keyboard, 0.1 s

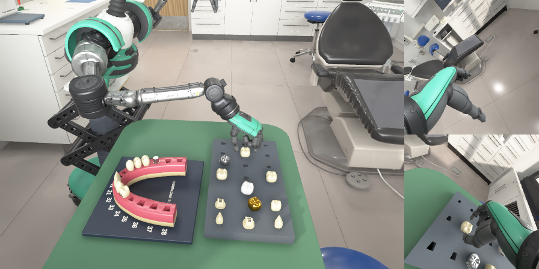R 131 531 734, -1 100 -1, 100 1 -9, 26, tips 15 18 125, 15 74 125, 6 43 74, -10 40 66, -21 39 60. L 8 306 1630, 0 100 0, -99 0 11, 96, tips 15 12 123, 21 -106 124, 4 -106 125, -13 -107 122, -28 -104 102. Base. Camera 584, 0 55 84, 100 1 0

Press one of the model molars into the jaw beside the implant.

R> f2 x1
